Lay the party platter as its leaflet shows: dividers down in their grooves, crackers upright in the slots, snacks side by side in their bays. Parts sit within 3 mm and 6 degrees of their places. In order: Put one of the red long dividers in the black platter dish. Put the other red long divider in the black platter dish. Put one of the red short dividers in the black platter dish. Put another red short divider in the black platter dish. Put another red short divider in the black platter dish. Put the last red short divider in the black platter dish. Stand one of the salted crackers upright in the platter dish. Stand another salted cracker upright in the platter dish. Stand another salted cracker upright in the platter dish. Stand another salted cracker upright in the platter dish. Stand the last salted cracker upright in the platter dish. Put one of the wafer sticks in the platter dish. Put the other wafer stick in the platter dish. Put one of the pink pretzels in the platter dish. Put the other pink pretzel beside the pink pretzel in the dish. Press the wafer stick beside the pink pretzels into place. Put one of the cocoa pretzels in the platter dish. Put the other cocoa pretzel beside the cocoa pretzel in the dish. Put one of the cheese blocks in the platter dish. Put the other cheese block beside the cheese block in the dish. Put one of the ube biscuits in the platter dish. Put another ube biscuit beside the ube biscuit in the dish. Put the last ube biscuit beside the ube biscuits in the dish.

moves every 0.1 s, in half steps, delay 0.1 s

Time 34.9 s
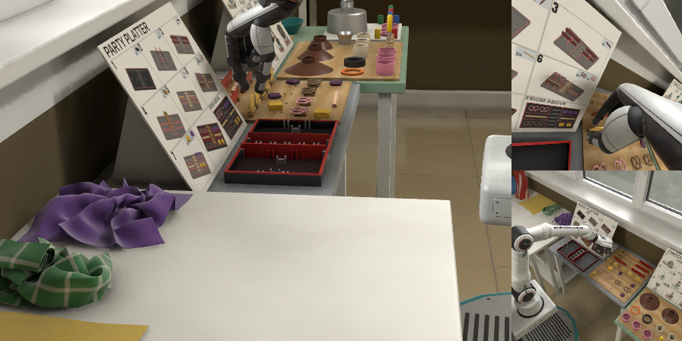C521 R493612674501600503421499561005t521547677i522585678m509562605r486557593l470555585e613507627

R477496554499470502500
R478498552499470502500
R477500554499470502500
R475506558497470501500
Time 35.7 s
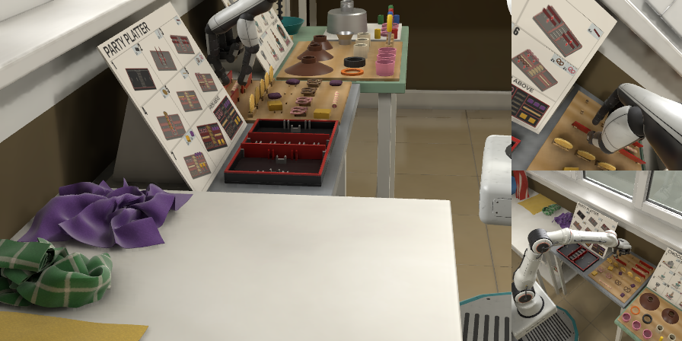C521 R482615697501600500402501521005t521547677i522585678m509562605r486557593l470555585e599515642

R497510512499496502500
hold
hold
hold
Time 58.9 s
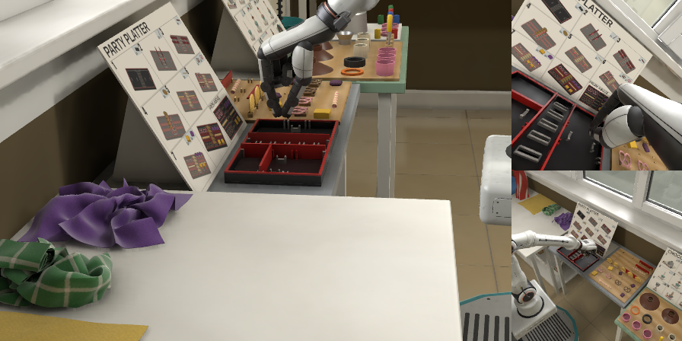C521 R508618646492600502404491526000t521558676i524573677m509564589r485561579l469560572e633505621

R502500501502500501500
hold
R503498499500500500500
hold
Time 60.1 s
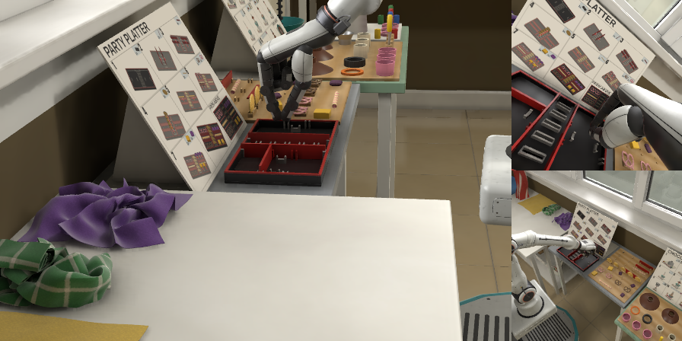C521 R508620644492600503404491526000t521558676i524573677m509564589r485561579l469560572e633505621

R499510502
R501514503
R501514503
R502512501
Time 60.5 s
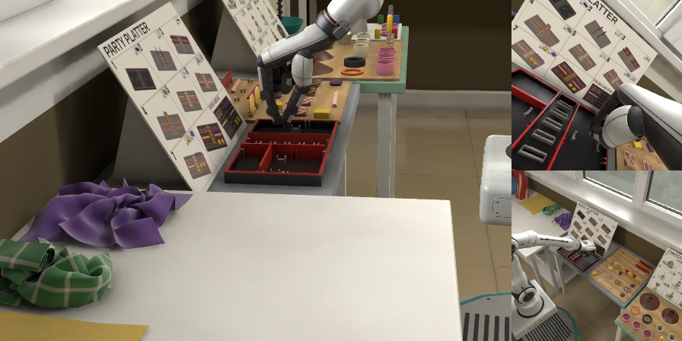C521 R508623644492600502404491526000t521558676i524573677m509564589r485561579l469560572e631505621

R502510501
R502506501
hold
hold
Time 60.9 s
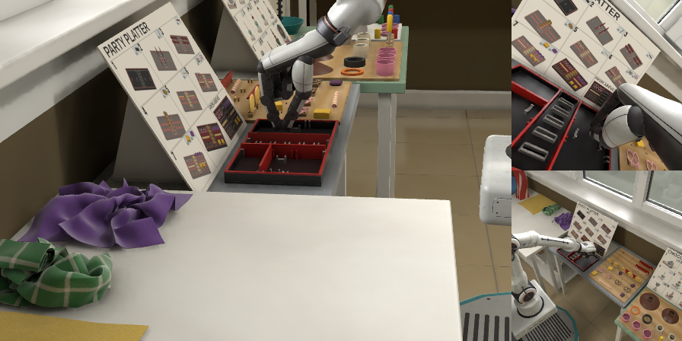C521 R508625645492600502404491526000t521558676i524573677m509564589r485561579l469560572e629505622

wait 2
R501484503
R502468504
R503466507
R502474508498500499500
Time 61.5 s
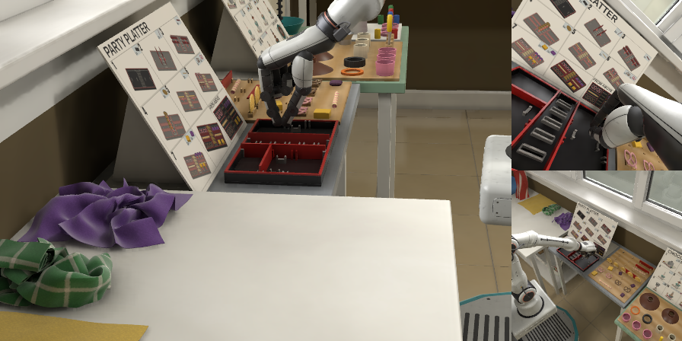C521 R508622645491600502404491527000t521558676i524573677m509564589r485561579l469560572e632505621

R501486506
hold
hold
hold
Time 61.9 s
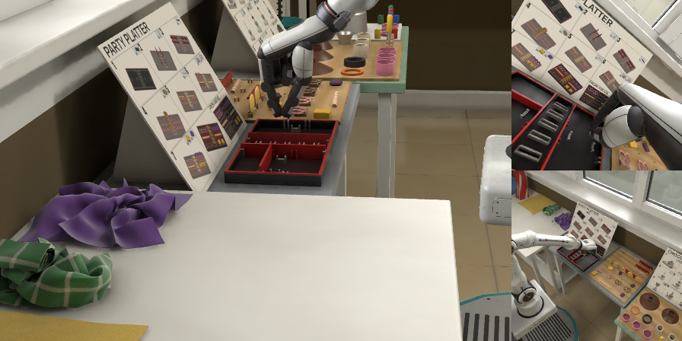C521 R508618646492600502404492527000t521558676i524573677m509564589r485561579l469560572e633505621

hold
Rt502509497i501492497m500500501r500500501l501499501
Rt501501499i499500499m500500503r500499502l501498505
Rt501493500i499509500m500499508r500497508l501497509
Rt501490501i499512501m500498509r500497512l501498507
Ri499510501m500499507
Rr500499507l500500502
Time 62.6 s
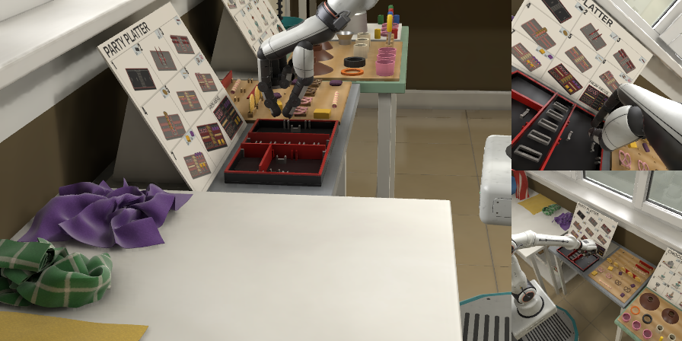C521 R508618646492600502404492527000t521552676i523580677m509563597r486558587l469556580e633505621

Rm500500503r500500503l500500502
Rm500500503l500500502
R500488500m500500503l501500502
R502468501m500500503
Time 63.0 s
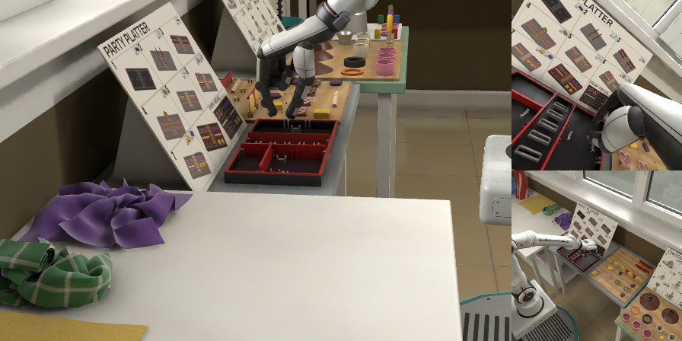C521 R508618646492600502404492527005t522548677i523585678m509562601r486557594l469556582e633505621

R494458520l501500502
R483464556m500500502l501499501
R473480583499498497500
R469490596499496497500
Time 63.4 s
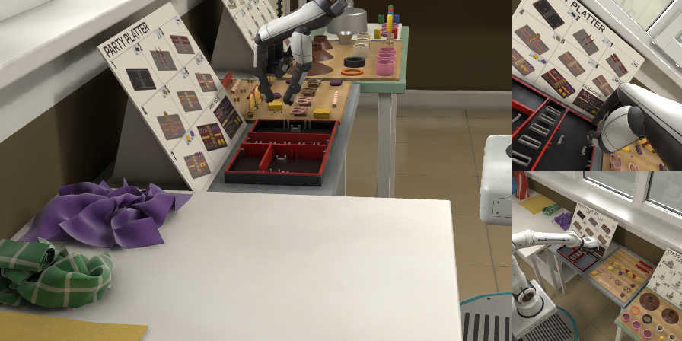C521 R506611651492600502404492527005t522548677i523586678m509562604r486557594l470556584e634505621

R469498599499496497500
R469500599501498498500
R468498601503498499500
R469498599503498499500
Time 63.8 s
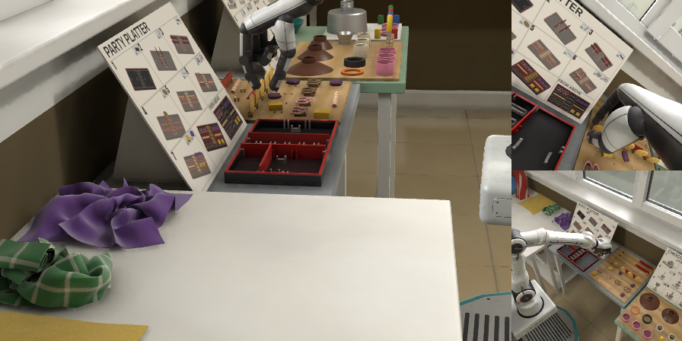C521 R499610672494600500403495524005t522548677i523585678m509562605r486557594l470555584e621506627

R469500599501498498500
R469500596501498498500
R468498598501498498500
R468498598503498499500
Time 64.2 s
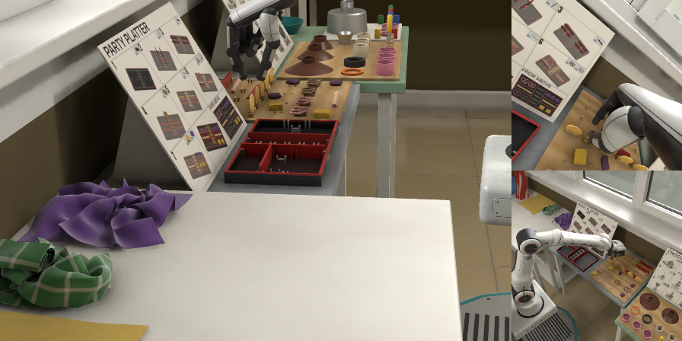C521 R492611694497600500402497521005t522548677i523586678m509562605r486557594l470555584e608511638

R470498595503498499500
R469498596503498499500
R469498596500498500500
R470498595500498500500
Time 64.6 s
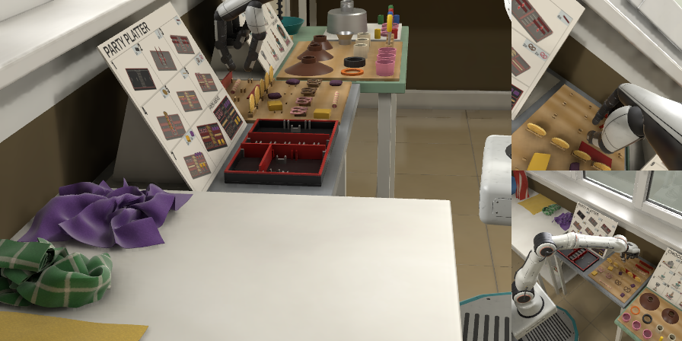C521 R485611715499600500402499519005t522548677i523585678m509562605r486557594l470555584e597519651

R470504590503498499500
R472516584503498499500
R478530567
R485536550
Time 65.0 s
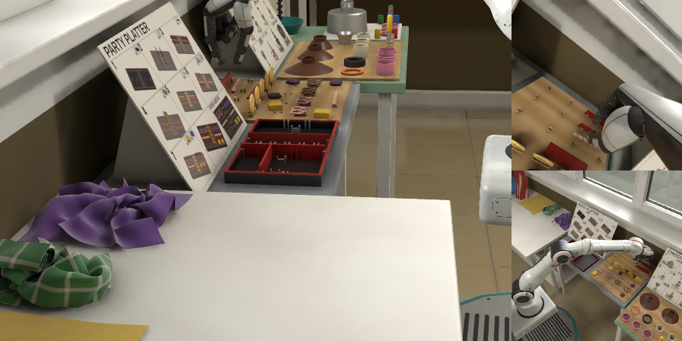C521 R479612735501600499401501517005t522548677i523586678m509562605r486557594l470555584e587534665

R490526527
R496510509
hold
R501498498502500501500
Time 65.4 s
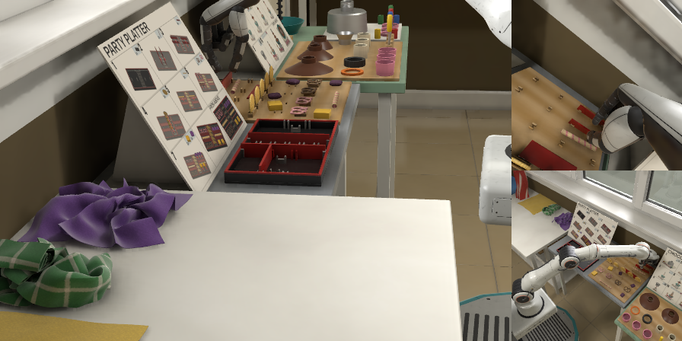C521 R476618743501600499401501517005t522548677i523585678m509562605r486557594l470555584e583542671

hold
hold
hold
hold
hold
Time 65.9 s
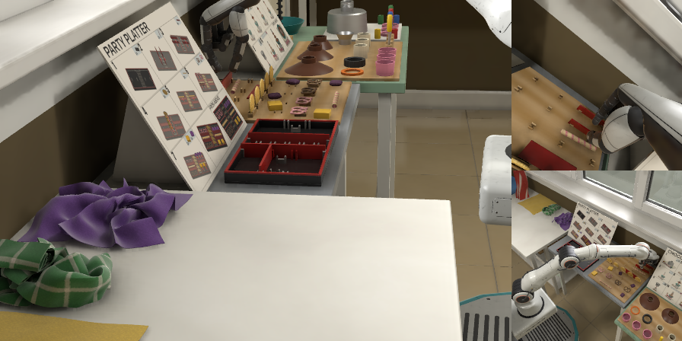C521 R476618743500600500401500517005t522548677i523585678m509562605r486557594l470555584e583541671

R502496497
R500496496
hold
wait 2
R503512499
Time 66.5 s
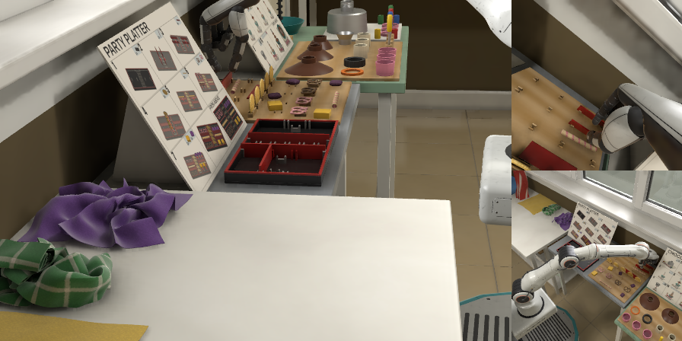C521 R476618742500600500401500517005t522548677i523585678m509562605r486557594l470555584e583541670

R502526501
R502530501
R501520498
R501508498500500500500
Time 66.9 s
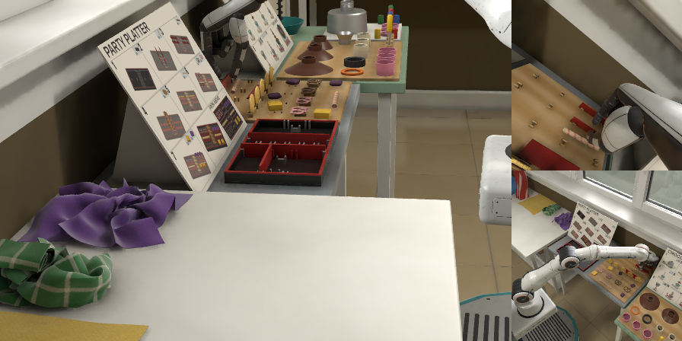C521 R476623743501600500401501517005t522548677i523586678m509562605r486557594l470555584e583542671

hold
hold
Rt500503500i500498500
Rt500506500i500496500
Ri500496500
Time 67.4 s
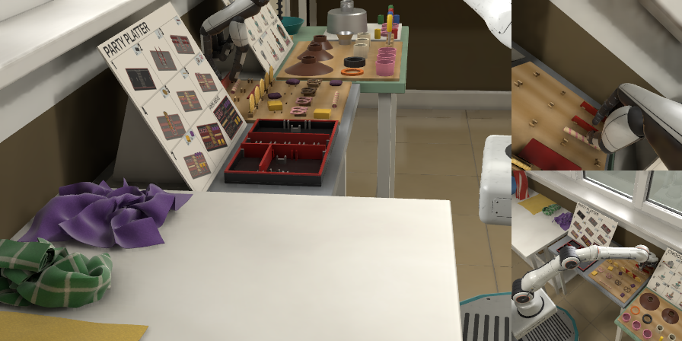C521 R476624743501600500401501517004t522548677i523585678m509562605r486557594l470555584e583542671

Rt499505500i500495500
Rt500505500i501495500
Rt500505500i501495500
Rt500505500i501495500
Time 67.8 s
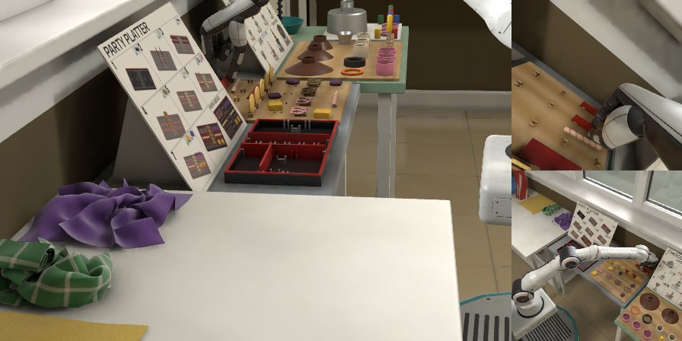C521 R476624743501600500401501517000t521555677i523580678m509562605r486557594l470555584e583542671

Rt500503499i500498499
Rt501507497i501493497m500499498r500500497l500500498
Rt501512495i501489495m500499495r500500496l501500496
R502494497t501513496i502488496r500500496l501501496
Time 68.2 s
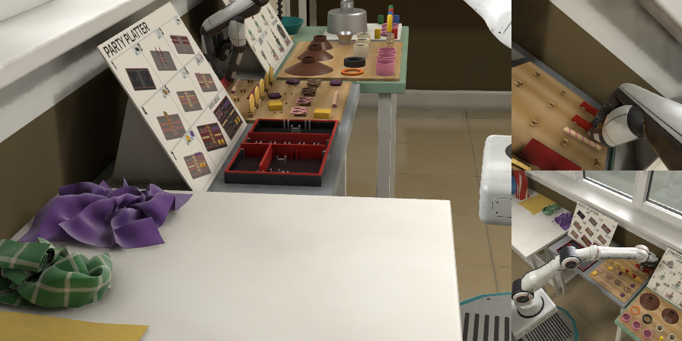C521 R476624743501600500401501517000t521556677i523578678m509562605r486557594l470555584e583542671

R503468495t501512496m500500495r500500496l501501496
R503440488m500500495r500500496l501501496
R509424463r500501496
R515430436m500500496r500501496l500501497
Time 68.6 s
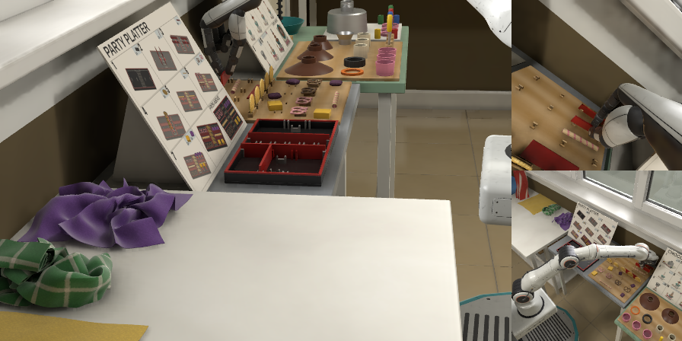C521 R477618742500600500401500517000t521558676i523578678m509562598r486557588l470557578e584540670

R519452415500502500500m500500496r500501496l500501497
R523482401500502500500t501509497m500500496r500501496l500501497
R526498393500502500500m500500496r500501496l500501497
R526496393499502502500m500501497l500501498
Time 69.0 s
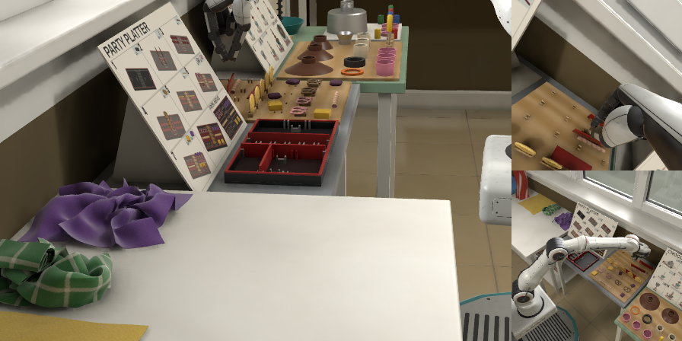C521 R480608725500600500402499518000t521560676i524575678m509562593r486558583l470558575e592525658

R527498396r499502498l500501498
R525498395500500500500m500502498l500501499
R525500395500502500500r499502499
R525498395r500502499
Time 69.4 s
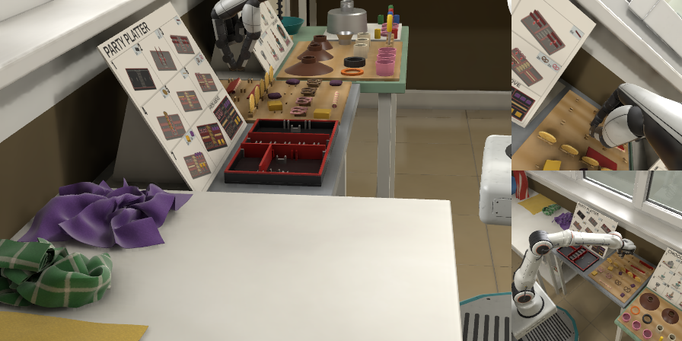C521 R485608702498600501402498520000t521559676i524575678m509563590r486560580l469559572e602514644

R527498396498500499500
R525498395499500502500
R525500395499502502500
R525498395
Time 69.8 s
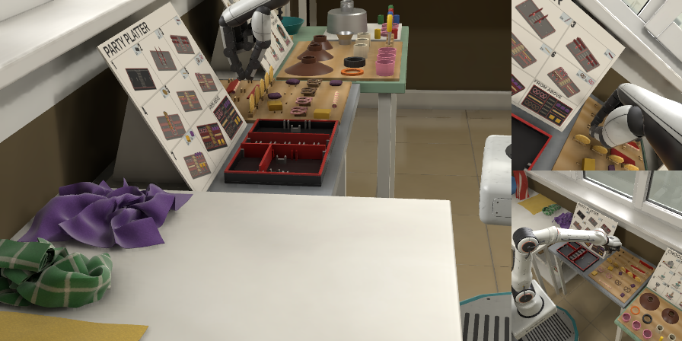C521 R491608679496600501402496521000t521559676i524575678m509564589r486561579l469560572e613508632

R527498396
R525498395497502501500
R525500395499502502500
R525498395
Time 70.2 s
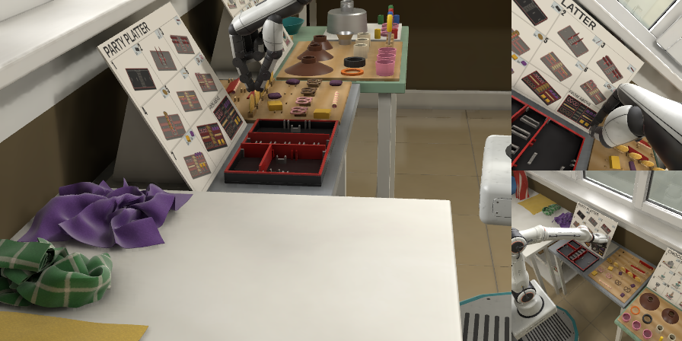C521 R496608656495600502403495523000t521559676i524575678m509564589r486561579l469560572e623505624

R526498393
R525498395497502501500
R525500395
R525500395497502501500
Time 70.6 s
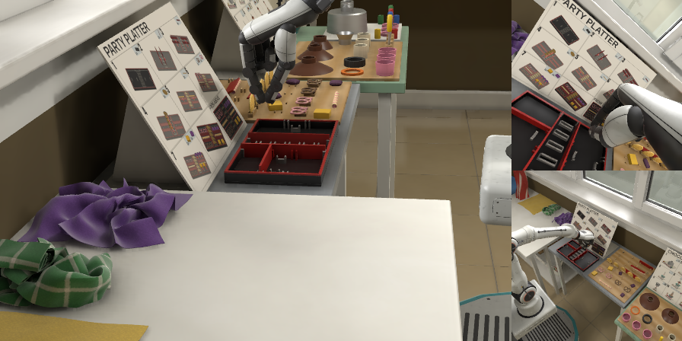C521 R501608633494600503403494524000t521559676i524575678m509564589r486561579l469560572e633505621

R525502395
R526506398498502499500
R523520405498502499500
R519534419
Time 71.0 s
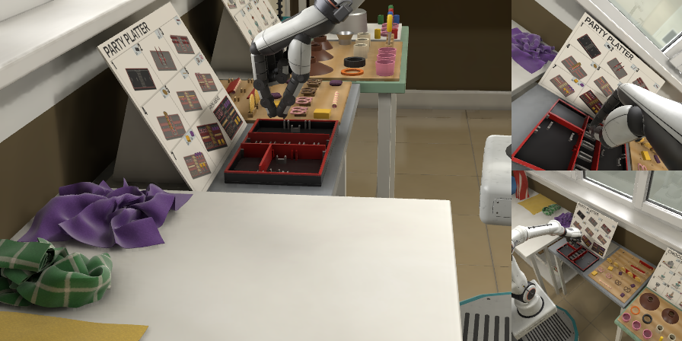C521 R506609611493600503404492526000t521559676i524575678m509564589r486561579l469560572e637505621

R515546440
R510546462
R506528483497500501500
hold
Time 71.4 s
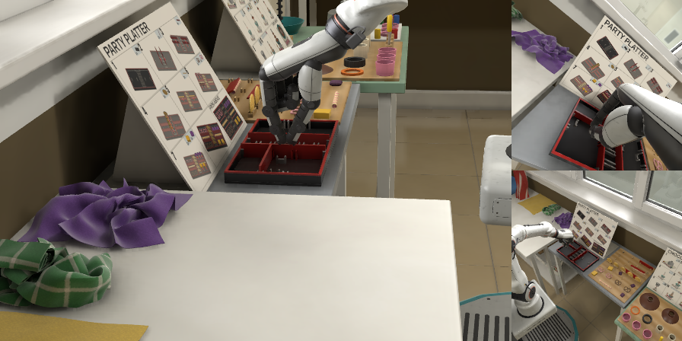C521 R509617597493600504404492526000t521559676i524575678m509564589r486561579l469560572e632505620

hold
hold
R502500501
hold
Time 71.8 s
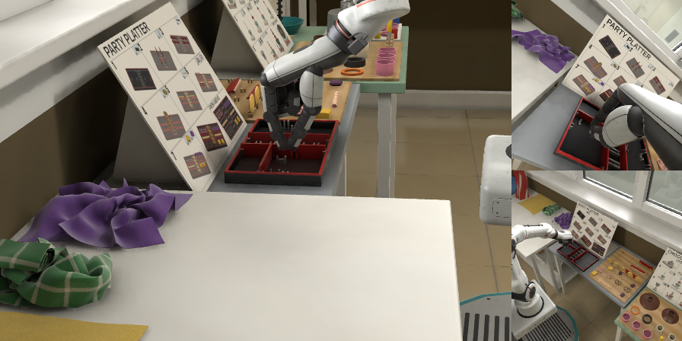C521 R509618596492600503404492526000t521559676i524575678m509564589r486561579l469560572e632505620

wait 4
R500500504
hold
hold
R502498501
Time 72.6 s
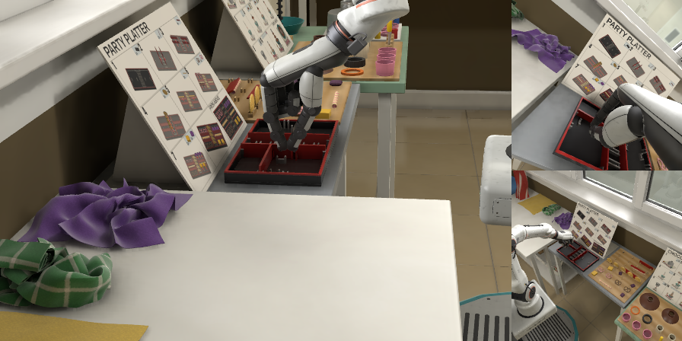C521 R509618596492600503404492526000t521559676i524575678m509564589r486561579l469560572e632505619

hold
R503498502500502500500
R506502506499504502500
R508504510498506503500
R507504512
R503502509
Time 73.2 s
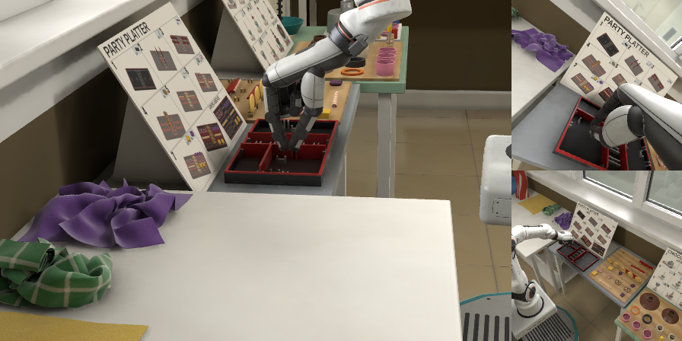C521 R510619597491600502405491529000t521559676i524575678m509564589r486561579l469560572e633505620

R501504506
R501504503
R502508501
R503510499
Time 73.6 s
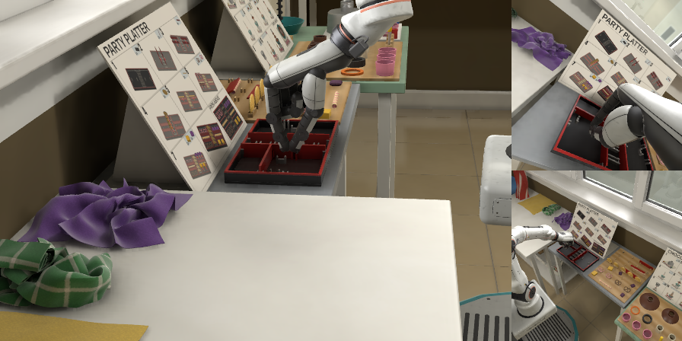C521 R510620599491600502405491530000t521559676i524575678m509564589r486561579l469560572e633505620

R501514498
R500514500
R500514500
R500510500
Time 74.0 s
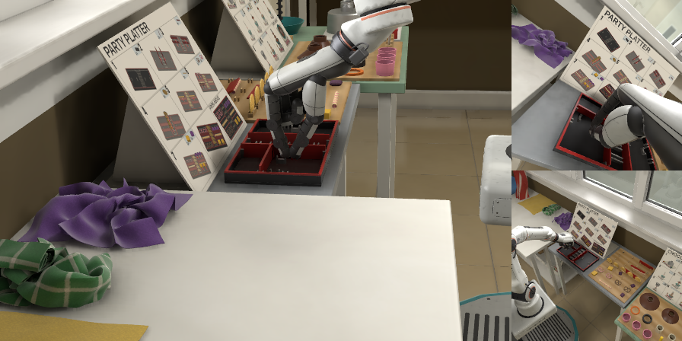C521 R510623598491600502405491530000t521559676i524575678m509564589r486561579l469560572e631505619

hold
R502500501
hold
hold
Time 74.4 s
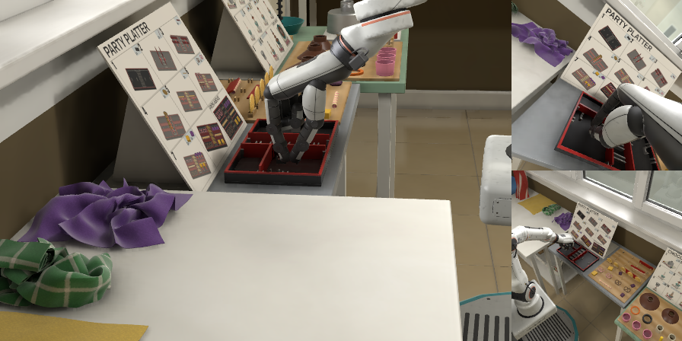C521 R510625598491600502405491530000t521559676i524575678m509564589r486561579l469560572e630505619

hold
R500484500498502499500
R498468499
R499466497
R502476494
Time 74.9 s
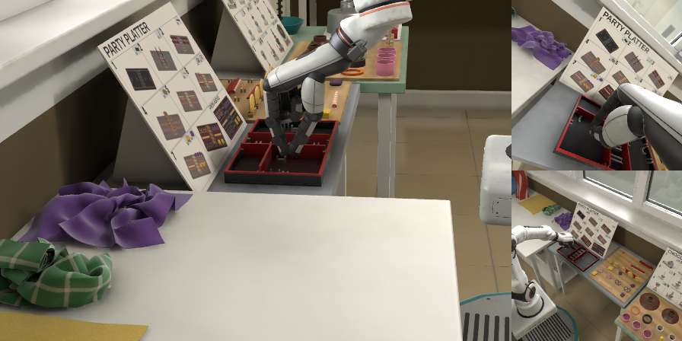C521 R510620598491600501405491531000t521559676i524575678m509564589r486561579l469560572e631505619

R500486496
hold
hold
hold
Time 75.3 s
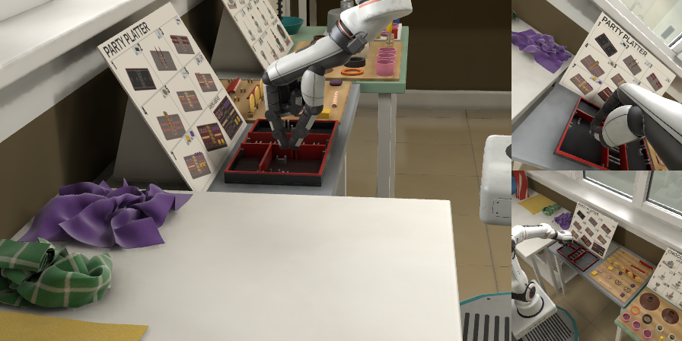C521 R510618597492600502405491530000t521559676i524575678m509564589r486561579l469560572e633505620

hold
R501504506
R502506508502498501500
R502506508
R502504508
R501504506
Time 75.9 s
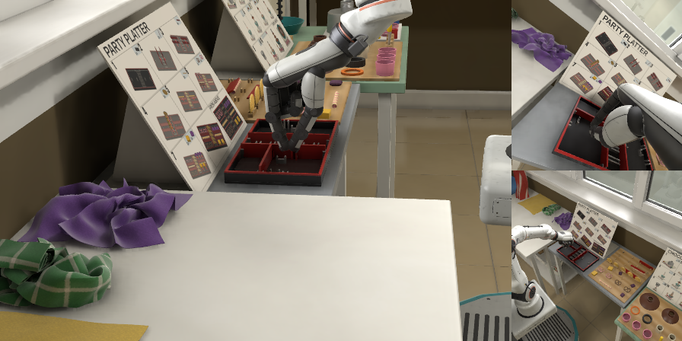C521 R510619598491600502405491530000t521559676i524575678m509564589r486561579l469560572e633505620

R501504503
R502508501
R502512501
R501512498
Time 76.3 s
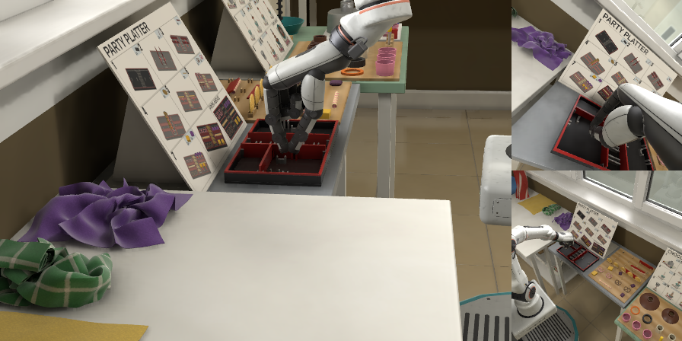C521 R510621599491600502405491530000t521559676i524575678m509564589r486561579l469560572e632505620

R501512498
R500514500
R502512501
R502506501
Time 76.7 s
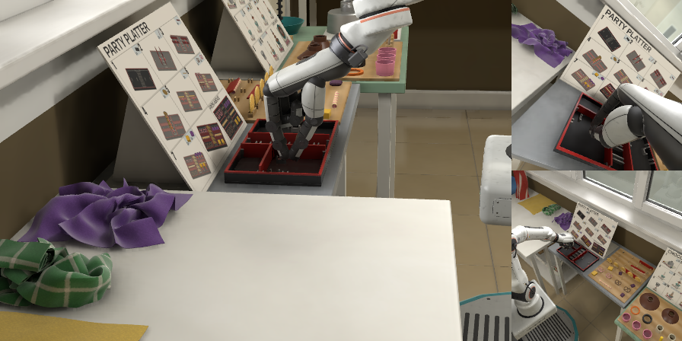C521 R510624598491600502405491529000t521559676i524575678m509564589r486561579l469560572e630505619

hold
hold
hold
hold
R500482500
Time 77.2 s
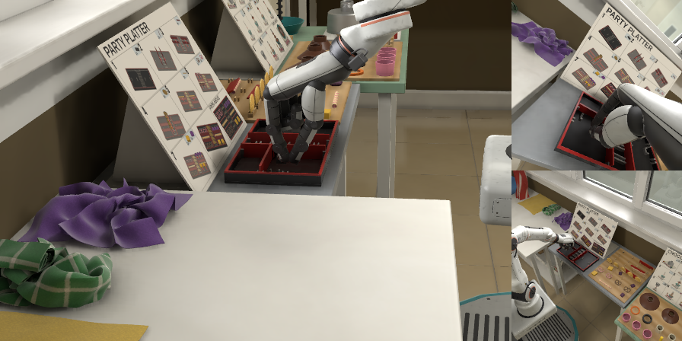C521 R510625598491600502405491530000t521559676i524575678m509564589r486561579l469560572e629505619

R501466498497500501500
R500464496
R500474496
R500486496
